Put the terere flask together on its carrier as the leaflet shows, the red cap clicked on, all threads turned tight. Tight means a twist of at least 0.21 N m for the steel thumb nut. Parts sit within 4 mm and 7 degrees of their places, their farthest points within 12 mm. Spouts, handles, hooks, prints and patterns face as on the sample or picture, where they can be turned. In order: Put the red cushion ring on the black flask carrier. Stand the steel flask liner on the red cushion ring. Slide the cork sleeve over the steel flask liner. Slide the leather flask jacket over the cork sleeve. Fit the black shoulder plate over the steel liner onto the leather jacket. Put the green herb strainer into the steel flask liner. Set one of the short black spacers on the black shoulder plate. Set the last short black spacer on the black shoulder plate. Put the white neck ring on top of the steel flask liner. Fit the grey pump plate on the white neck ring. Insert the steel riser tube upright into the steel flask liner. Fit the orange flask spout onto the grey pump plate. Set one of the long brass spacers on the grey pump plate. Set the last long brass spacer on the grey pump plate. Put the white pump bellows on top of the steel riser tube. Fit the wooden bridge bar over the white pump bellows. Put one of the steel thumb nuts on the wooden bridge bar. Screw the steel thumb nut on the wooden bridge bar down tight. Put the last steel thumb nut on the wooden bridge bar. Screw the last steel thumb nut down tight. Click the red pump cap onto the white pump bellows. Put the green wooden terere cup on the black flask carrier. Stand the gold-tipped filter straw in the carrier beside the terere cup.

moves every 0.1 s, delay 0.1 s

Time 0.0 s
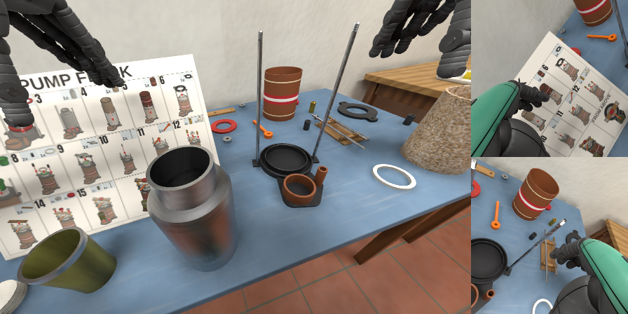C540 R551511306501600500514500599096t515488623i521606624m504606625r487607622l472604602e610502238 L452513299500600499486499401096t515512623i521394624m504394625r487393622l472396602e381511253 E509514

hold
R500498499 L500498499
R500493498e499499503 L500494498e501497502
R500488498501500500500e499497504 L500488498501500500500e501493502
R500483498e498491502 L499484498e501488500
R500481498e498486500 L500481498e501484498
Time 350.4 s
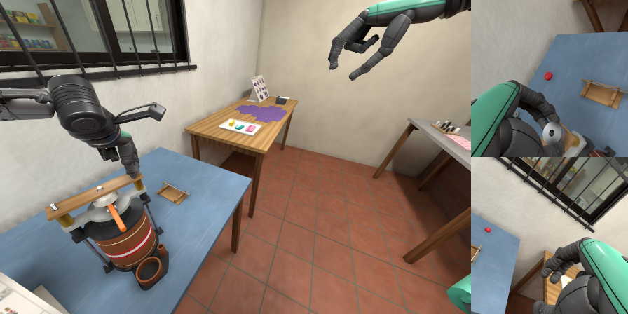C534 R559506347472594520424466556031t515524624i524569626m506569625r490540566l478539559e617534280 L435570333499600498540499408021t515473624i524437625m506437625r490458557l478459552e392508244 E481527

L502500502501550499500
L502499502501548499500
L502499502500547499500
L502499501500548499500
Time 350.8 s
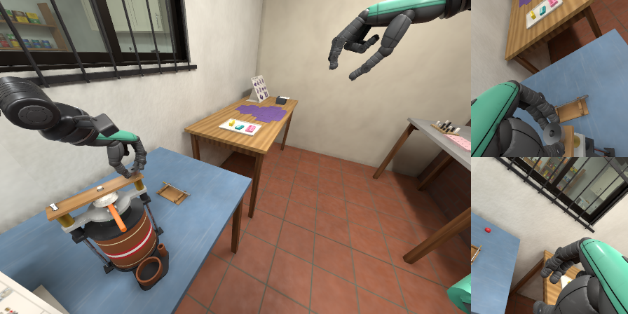C534 R559506347473594521424466556031t515524624i524569626m506569625r490540566l478539559e617534280 L435570333498600499469498405021t515473624i523437625m506437625r490457556l478458551e385517238 E481527

L503499501500550499500
L503499501499552498500
L503499500499552498500
L503499500499552499500
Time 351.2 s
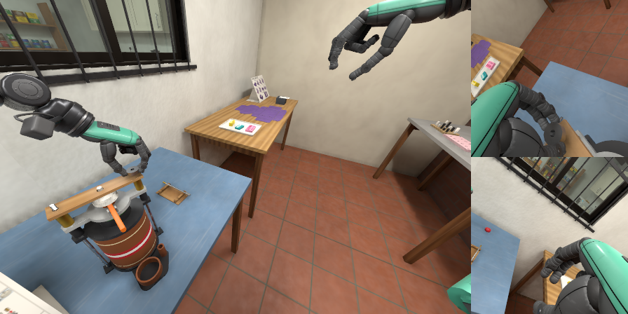C534 R559506347473594521424466556031t515524624i524569626m506569625r490540566l478539559e617534280 L435570333498600499414498448021t516473624i523437625m506438625r490457556l478458551e386526245 E481527

L503499500499552499500e532505541
L503499499499552499500t500477493m500507497
L503499499499552499500e544497541
L503499499499545500500
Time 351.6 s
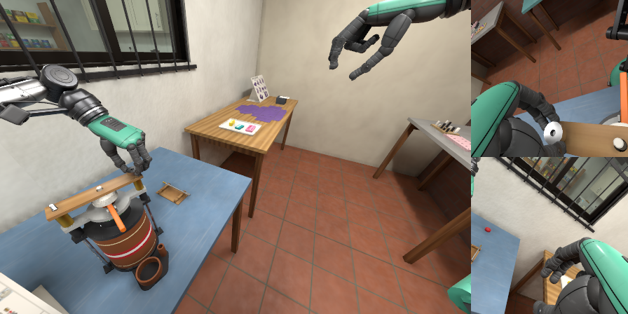C534 R559506347473594520424466556031t515524624i524569626m506569625r490540566l478539559e617534280 L435570332499600500402499520021t517473624i524436625m506438625r490457556l478458551e398529261 E481527

L503499499499536500500t499478493
L502499499499522500500
L502499499499509500500
hold
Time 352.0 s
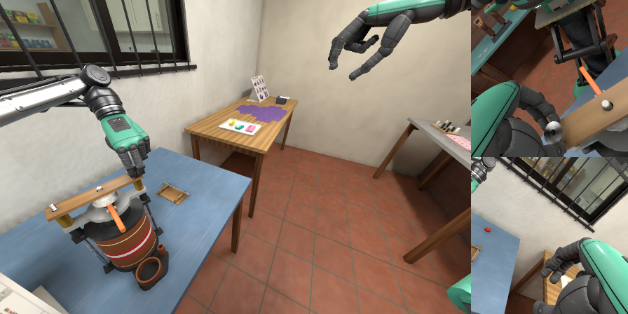C534 R559506347473594520424466556031t515524624i524569626m506569625r490540566l478539559e617534280 L435570332500600500425500566021t517473624i524436626m506438625r490457556l478458551e411529271 E481527

L503499499499501500500
hold
Lt498480494i499509497m500507498
L502499499500499500500t499491498i500504499m500503499
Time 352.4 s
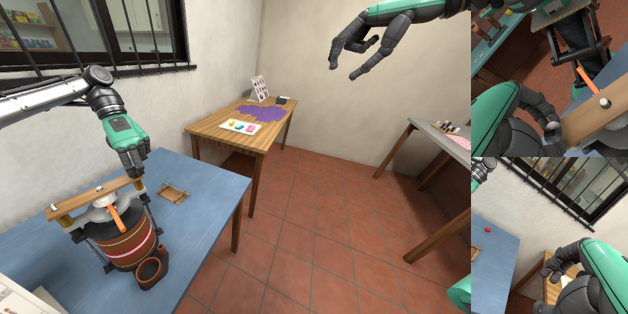C534 R559506347473594520424466556031t515524624i524569626m506569625r490540566l478539559e617534280 L435570332499600500427500568021t517473624i524436626m506437625r490457556l478458551e412529271 E481527

L500499500500498500500t500501500i500499500m500500499
L500499500500495500500m500499500
L500499500499490500500t500502500i499498500m500499500
L501499499499479500500t500502500i499498500m500498500e481498487
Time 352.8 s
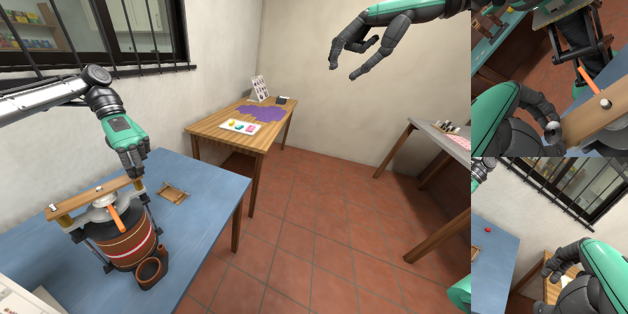C534 R559506347472594520424466556031t515524624i524569626m506569625r490540566l478539559e617534280 L435570332499600500424499565024t517475625i524434626m506436625r490457556l478458551e411529270 E481527

L501499500500467500500t500503500i500496500m500496500
L501499500500457500500t500506500i500493500m500492500r500502504l501502503
L501498500500450499500t499505500r500501503l501503504e461498463
L501499500500447499500t499502500r500502507l500501504
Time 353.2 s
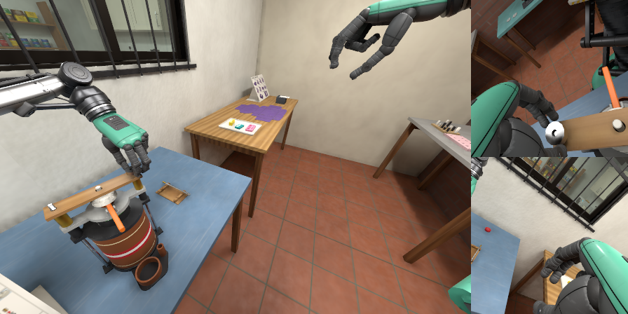C534 R559506347472594520424466556031t515524624i524569626m506569625r490540566l478539559e617534280 L435569332498600499404498528033t516478625i524430626m506431625r490457557l478458551e400528262 E481527

L501498500500446499500t499499500m500498500r500501504l500501502e468491456
L500499500500445499500r500500504l500500502
L499500501501445499500r500500502
L500500501501448500500r500500502l500500502e490480472
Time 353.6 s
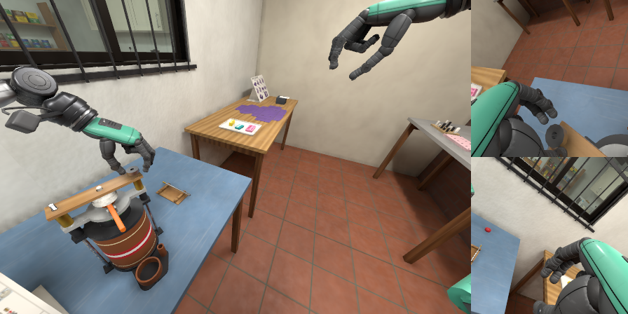C534 R559506347472594520424466556031t515524624i524569626m506569625r490540566l478539559e617534280 L435569333499600498412498452038t515480625i524426626m506427625r490459563l478460556e387525246 E481527

L500499500501451500500r500500502
L500499500501452500500r500500502l501500502
L499500500500453500500r500501501e508476498
L499500500500452500500
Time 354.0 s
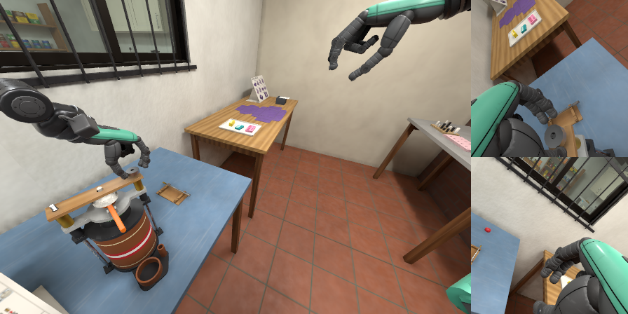C534 R559506347472594520424466556031t515524624i524569626m506569625r490540566l478539559e617535280 L435570333499600499466499406038t515480625i524426626m506427625r490459565l478461558e385517238 E481527

L499500500500449500500l500500501
L499499500500447501500e525477524
L499499500500446501500
L499499499500445501500e536481533
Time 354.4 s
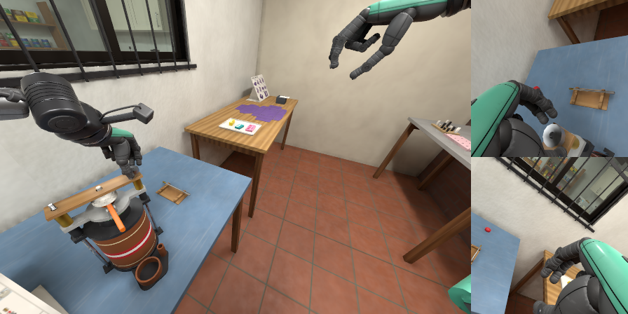C534 R559506347473594520424466556031t515524624i524569626m506569625r490540566l478539559e617534280 L435569333500600499537499407038t515480625i524426626m506427625r490460566l479460559e392507243 E481527

L499501499499445501500
L499500499499445501500
L500501498499445500500e538502534
L501501498499448500500
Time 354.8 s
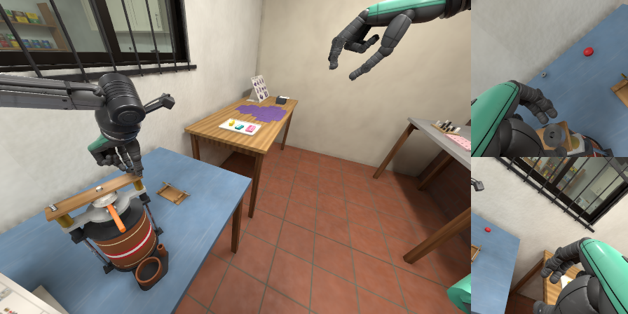C534 R559506347473594520424466556031t515524624i524569626m506569625r490540566l478539559e617534280 L434569333500600500592500461038t515480625i524426626m506427625r490460566l478460559e406503256 E481527

L502500498499458501500
L502500498499470500500
L501500499499484500500
hold
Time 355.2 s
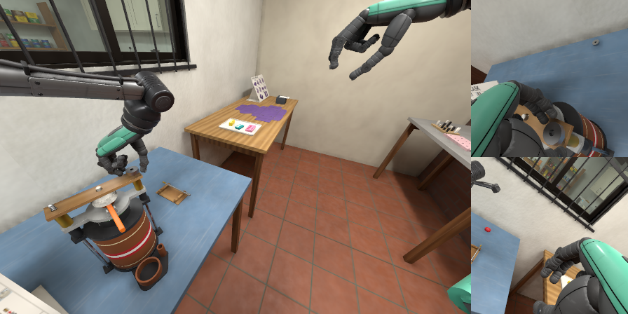C534 R559506347473594520424466556031t515524624i524569626m506569625r490540566l478539559e616534280 L434569332499600500598501521038t515480625i524426626m506427625r490460566l478460559e417506266 E481527

hold
hold
Lt500496500i500504500m500503500
Lt500494500i500506500m500505500
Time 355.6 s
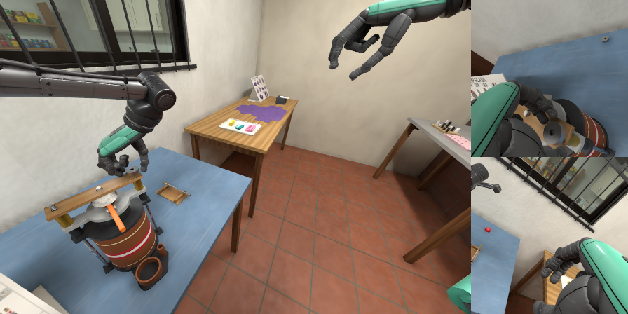C534 R559506347473594520424466556031t515524624i524569626m506569625r490540566l478539559e617534280 L434569332499600499597501526038t515480625i524427626m506427625r490460566l478460559e418506267 E481527

Li500506500m500505500
Lt500495500i500506500m500505500
Lt500495500i500506500m500505500
Lt500500499i500506500m500505500
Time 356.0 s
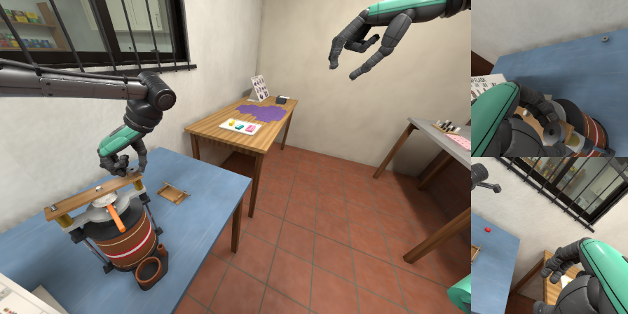C534 R559506347473594520424466556031t515524624i524569626m506569625r490540566l478539559e617534280 L434569332499600499597501526025t515474625i524434626m506433625r490460566l478460559e418506267 E481527

Li500501499m500505500
Lt500492498i499505498m500502499
Lt501483496i499508497m500504497r500500498l501500498
Lt502478494i499510497m500506496r500500497
L500499500500502500500m500507497r500500497l501500497
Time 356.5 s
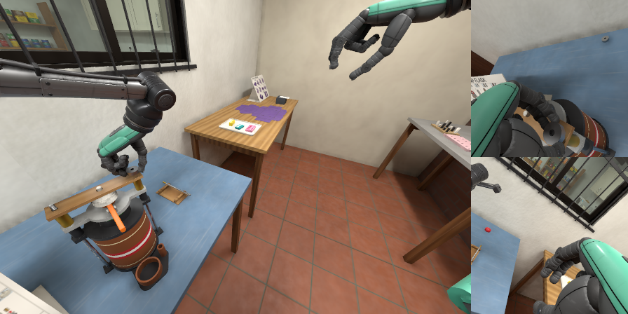C534 R559506347473594520424466556031t515524624i524569626m506569625r490540566l478539559e617534280 L434569332499600499597501526022t515473624i524436625m506436625r490460565l479460559e418506267 E481527

L499499500500512500500i498511497r500500497
L499499501500524500500r500500497l500500498e488491488
L499499501500537499500m499508497r500500497l500500498
L499500501500546499500t503479494i498512497r500500497l500500498e472490474
